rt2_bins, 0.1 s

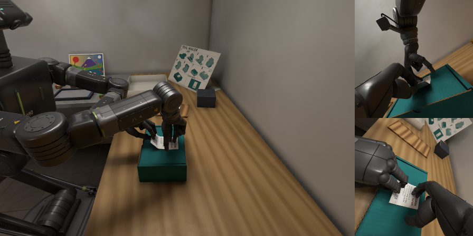R 627 -111 99, -6 -22 -97, 25 94 -23, 58, tips 15 10 124, 24 83 125, 6 83 125, -10 40 66, -21 39 59. L 558 -88 110, 67 5 -74, -73 -13 -67, 0, tips 12 -43 123, 20 -52 124, 5 -55 124, -10 -43 56, -22 -41 51. Base. Camera 649 -673 539, 1 86 -51, 100 -2 -1

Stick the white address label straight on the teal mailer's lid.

0 128 128 128 128 128 128 95 128 128 128 128 128 128 128 128 128 128 128 128 128 128 128 128 128 128 128 128 128 255 128 128 128 128 128 128 128 128 128 128 128 128 128 128 128 128 128 128
